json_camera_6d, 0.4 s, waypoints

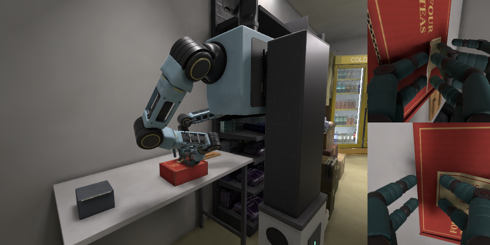R -22 198 973, -12 94 31, 58 32 -75, 28, tips 18 -23 131, 19 21 130, -19 21 130, -19 -23 131. L 25 198 904, -46 51 72, -36 -85 38, 2, tips 18 10 130, 19 -8 131, -19 -8 131, -19 9 131. Base. Camera 398, -3 -99 -11
{"right": {"position": [-0.022, 0.198, 0.973], "rotation": [0.808, -0.091, 0.582, 0.578, 0.317, -0.752], "gripper": 0.028, "thumb": [0.018, -0.023, 0.131], "index": [0.019, 0.021, 0.130], "middle": [-0.019, 0.021, 0.130], "ring": [-0.019, -0.023, 0.131]}, "left": {"position": [0.025, 0.198, 0.904], "rotation": [-0.811, 0.085, -0.579, -0.358, -0.855, 0.375], "gripper": 0.002, "thumb": [0.018, 0.010, 0.130], "index": [0.019, -0.008, 0.131], "middle": [-0.019, -0.008, 0.131], "ring": [-0.019, 0.009, 0.131]}, "base": [0.000, 0.000, 0.000]}

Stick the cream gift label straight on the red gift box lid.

{"right": {"position": [-0.022, 0.203, 0.975], "rotation": [0.809, -0.091, 0.581, 0.576, 0.323, -0.751], "gripper": 0.034, "thumb": [0.018, -0.023, 0.131], "index": [0.019, 0.027, 0.132], "middle": [-0.019, 0.028, 0.132], "ring": [-0.019, -0.023, 0.131]}, "left": {"position": [0.024, 0.198, 0.904], "rotation": [-0.811, 0.085, -0.579, -0.358, -0.854, 0.376], "gripper": 0.021, "thumb": [0.018, 0.018, 0.131], "index": [0.019, -0.019, 0.131], "middle": [-0.019, -0.024, 0.130], "ring": [-0.019, 0.019, 0.131]}, "base": [0.000, 0.000, 0.000]}
